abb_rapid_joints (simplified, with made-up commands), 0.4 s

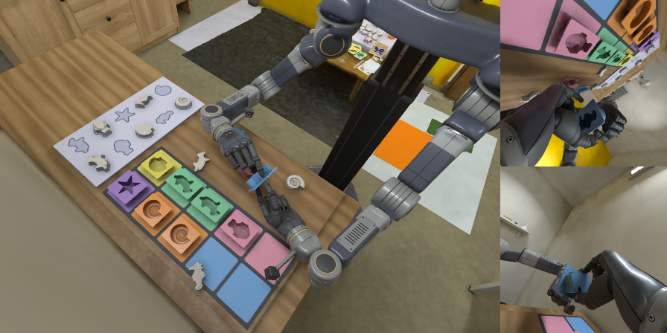R joints 63 36 -61 83 130 -68 -75, 502 -137 188, 24 87 -43, 26 36 89, 21, tips 15 22 124, 15 71 125, 6 45 63, -10 43 56, -22 42 51. L joints -8 53 -6 39 82 -102 90, 524 -104 167, -35 -84 41, 17 37 91, 50, tips 15 -2 124, 15 -91 126, 6 -43 74, -10 -41 66, -21 -40 59. Torso joints 591. Base. Camera 819 42 783, -45 -30 -84, -63 78 6
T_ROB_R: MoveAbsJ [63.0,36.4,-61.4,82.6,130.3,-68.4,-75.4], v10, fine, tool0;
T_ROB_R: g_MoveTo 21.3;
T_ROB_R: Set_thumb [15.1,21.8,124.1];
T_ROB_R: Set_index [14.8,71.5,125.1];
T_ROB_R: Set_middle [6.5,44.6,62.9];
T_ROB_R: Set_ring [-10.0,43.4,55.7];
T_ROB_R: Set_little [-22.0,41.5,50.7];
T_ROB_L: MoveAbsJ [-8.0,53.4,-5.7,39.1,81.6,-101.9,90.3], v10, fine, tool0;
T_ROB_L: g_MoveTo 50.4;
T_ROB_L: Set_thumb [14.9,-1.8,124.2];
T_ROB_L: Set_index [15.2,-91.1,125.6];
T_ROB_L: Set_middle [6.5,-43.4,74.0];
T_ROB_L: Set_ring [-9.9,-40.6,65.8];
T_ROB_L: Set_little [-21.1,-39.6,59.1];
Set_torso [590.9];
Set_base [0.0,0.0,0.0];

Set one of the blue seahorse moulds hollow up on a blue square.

T_ROB_R: g_MoveTo 5.8;
T_ROB_R: Set_thumb [16.1,36.1,121.3];
T_ROB_R: Set_index [16.4,57.6,122.1];
T_ROB_R: Set_middle [6.5,44.7,62.8];
T_ROB_R: Set_ring [-10.1,43.6,55.5];
T_ROB_R: Set_little [-21.6,41.5,50.6];
T_ROB_L: MoveAbsJ [-10.2,54.7,-5.5,38.3,81.7,-100.1,91.2], v60, fine, tool0;
T_ROB_L: g_MoveTo 41.7;
T_ROB_L: Set_thumb [14.9,-10.8,124.2];
T_ROB_L: Set_index [15.2,-84.1,125.6];
T_ROB_L: Set_middle [6.5,-43.4,74.1];
T_ROB_L: Set_ring [-9.9,-40.6,66.0];
T_ROB_L: Set_little [-20.8,-39.6,59.1];
Set_base [0.0,-0.2,0.0];
